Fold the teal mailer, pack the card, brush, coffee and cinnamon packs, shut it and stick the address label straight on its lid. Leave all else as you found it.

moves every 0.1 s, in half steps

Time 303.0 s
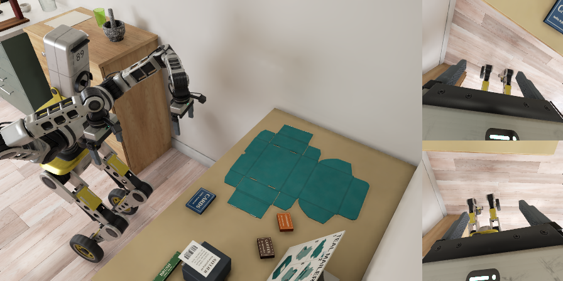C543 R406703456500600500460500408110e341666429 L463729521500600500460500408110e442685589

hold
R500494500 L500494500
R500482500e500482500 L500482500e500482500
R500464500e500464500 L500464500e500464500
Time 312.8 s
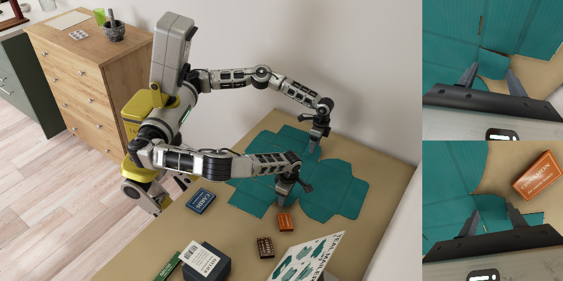C543 R562766454504600507447508416060e498686422 L604765522496600493552508585061e545696561

R504460510509498495500 L494462489493502506500
R493480491509498495500 L505480509491500507500
R485532474506500496500 L515534526
R483576473e496530479 L517578527497500501500
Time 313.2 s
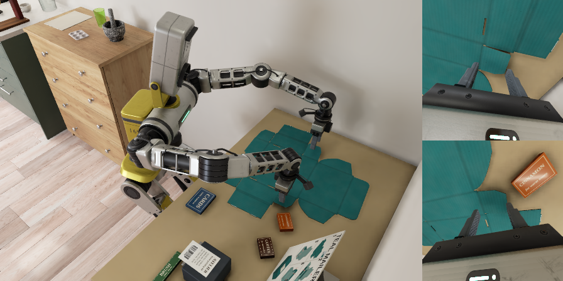C543 R561763453508599511448514416059e496685418 L605763523493599488552513584060e545697561

R492570488499500502500 L508572512
R504530506 L497530492501500498500
R510502517503500497500 L488500482497500501500
R513492521509500495500 L487492479491500505500
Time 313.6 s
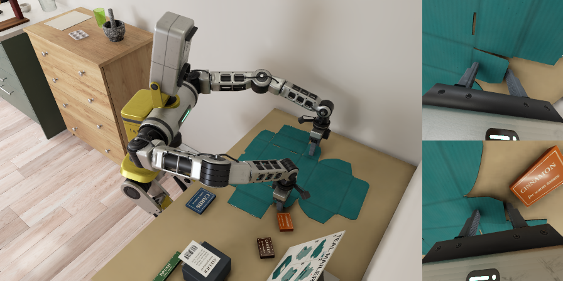C543 R561772453507599512448514416059e497689419 L605772523493599488552514584060e545702560

R514474519515500491500 L487474479485500509500
R513454521518500488500 L488454478482500512500
R517444531521500487500 L483446469479502513500
R521448537521500487500 L479450463479502513500
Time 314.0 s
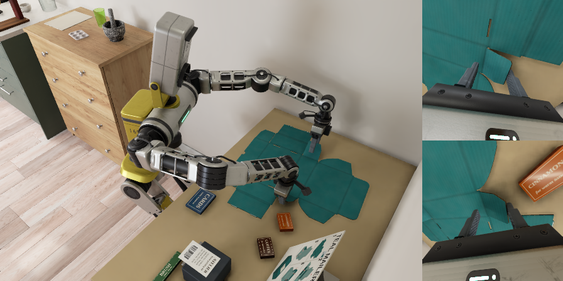C543 R564764457514596523449527418059e494688415 L603764519486596477551527582060e545701561

R525454539517500490500 L475456461483500510500
R528464542512500492500 L473464456489500506500
R528484546 L472484454
R529506549501500498485 L470504453499500502484
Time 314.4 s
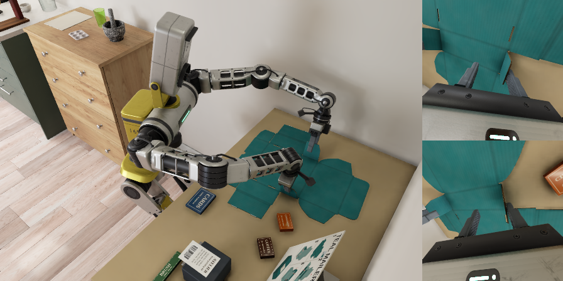C543 R569757466519593531451537421059e496688418 L597757510481593469550536579060e545697562

R528524546503500499500e528516542 L471522455497500503500
R526534541506500496475 L476534460493500506477
R521540533507500494500 L479540467491500505500
R516540524506500496497 L483540473494500504497
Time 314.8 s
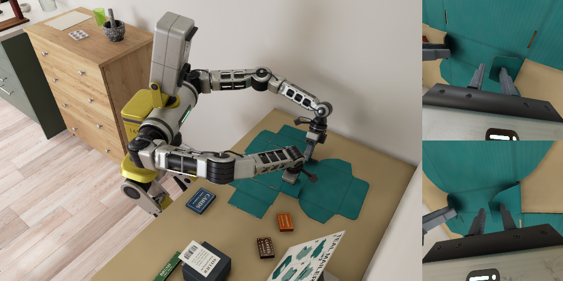C543 R575763475521592534452540422033e501693425 L591763501478591466549540577033e545700561

R511534515505500498500 L489534485
R504522506500500500500 L496522494500500500500
R489484485489500506500 L510486517510500491500
R472452462474500515505 L524454540524500484505
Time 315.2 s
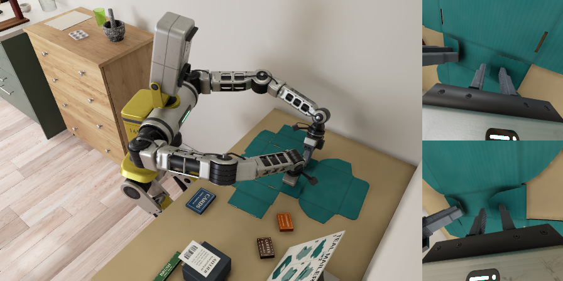C543 R575767476520592533451538422030e502695427 L591767501480592468549538578030e545701561

R454450444466500520500 L530448564535500478500e494436510
R436472445462500523529 L521470580538500477529e492440525
R414490468471502518500 L491490594529500482500e488446564
R395502493482500512500 L462502601517500490500
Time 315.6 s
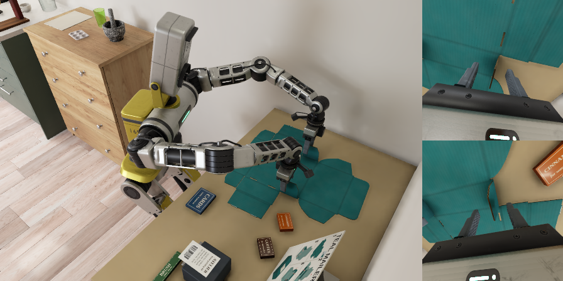C543 R562759466506599509447511416060e499682427 L594759517494599491553511584060e544689568

R387514479e456452454 L467514610e480492606
R390524452498500504540e443468433 L493524616503500499540e480516596
R392530436501502503540e435498412 L510530621502500501540
R401530437500500500516e433524407 L514528616500500500516
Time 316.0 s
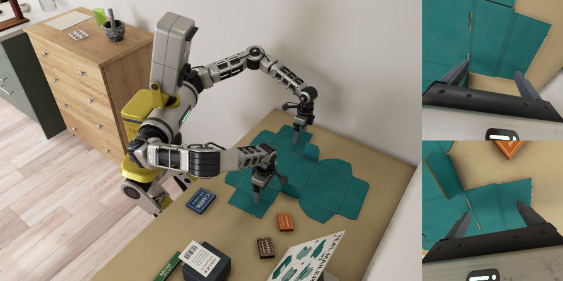C543 R539764458504600506447507416100e488675413 L591764541497600494553507585100e539689589

R436518460e453524437 L509518573499500502500
R478506486 L504508526
L502502501
hold
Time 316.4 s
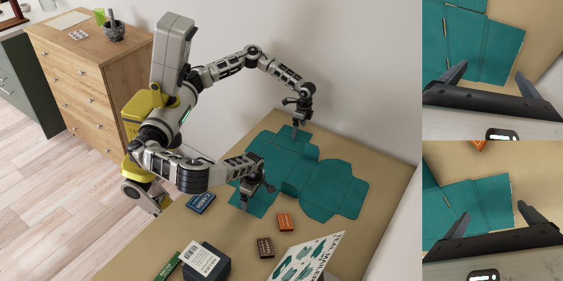C543 R530766452504600506447507415105e482678405 L592766551496600494553507585106e537691594

hold
hold
hold
R502522501 L500520500
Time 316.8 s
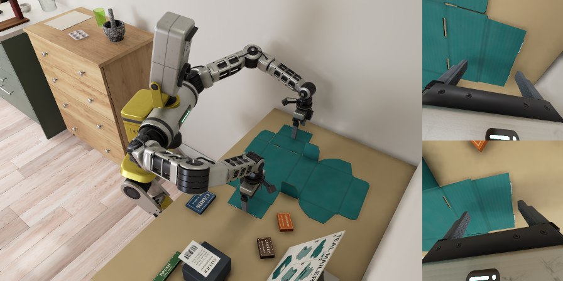C543 R531766453504600506447507415105e482678405 L592766551496600494553507585106e537691593

R502540501 L500538500
R503538503 L499538497e504526500
R505522504e509520499 L498522495e501522503
R505508509e507520499 L494508493
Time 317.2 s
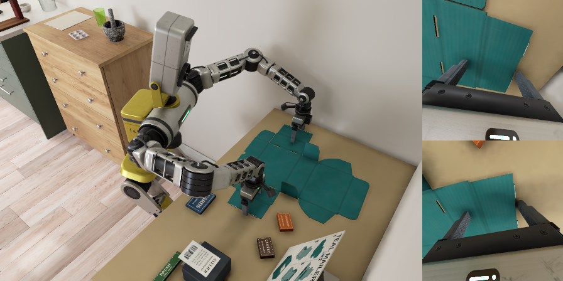C543 R531772453504600505447506415106e484682405 L592772550497600494553507585106e538695593

R508504512502500501500e506516500 L492504488
R509502515e506510502 L491504485
R507502514 L492502488
R505500509
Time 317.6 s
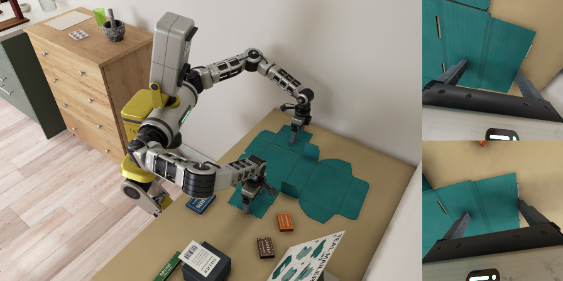C543 R532773454502600504447505415107e486684406 L591772549497600495553505585107e538695593

R505498509 L495500491
R503494508506500496500 L495496491
R503488508507500494500 L494488493494500504500
R505472509509500495500 L495472491491500505500
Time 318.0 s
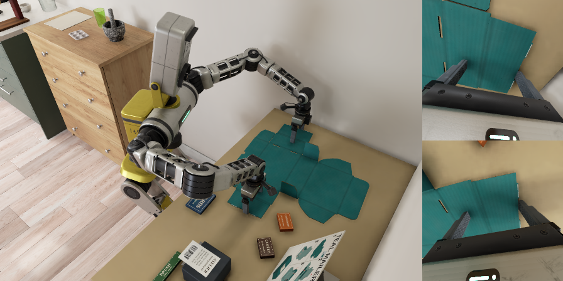C543 R532771454504600506447507415107e485684405 L591771550496600494552507585107e538695594

R509456510509500495500 L494458489
R510448517 L489452480
R514448523 L485450474
R517454531500500500500 L481456468499502502500
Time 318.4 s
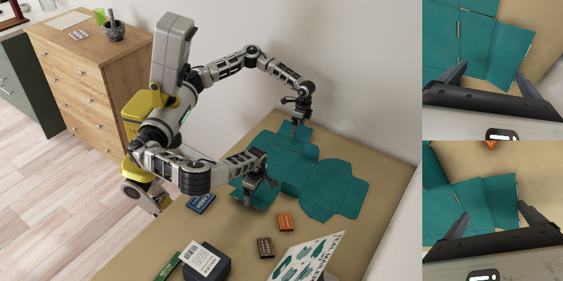C543 R533761457504600507447509416106e483681405 L589761547496600493552508585107e537691595

R518462529497500501500 L483464469503502499500
R508470512 L493472486
R491482485500500500500 L509482515
R478520465 L522520535
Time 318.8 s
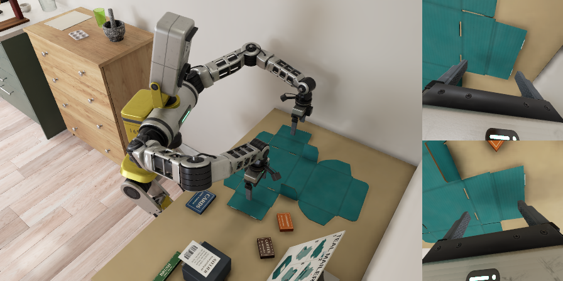C543 R534756457504600506447507416105e484678407 L589756546497600494553507584106e536688594

R474562454e478522469 L527562544
R479580467 L518580534497500501500
R490572487503500499500 L507572514497500503500
R501542503506500496500 L499542497495500502500
